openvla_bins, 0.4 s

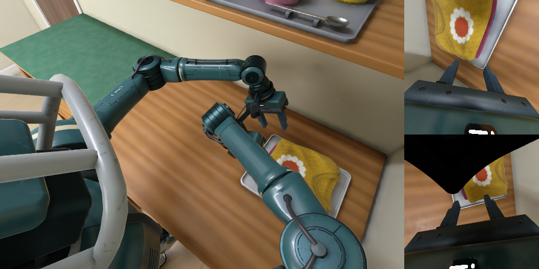R 157 62 613, 58 46 68, 71 12 -69, 55. L 232 -32 680, 46 66 60, -71 -13 69, 58. Base. Camera 1492, -1 -59 -81

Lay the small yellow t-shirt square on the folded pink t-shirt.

131 123 111 135 121 129 140 129 123 111 134 120 129 133 128 128 128
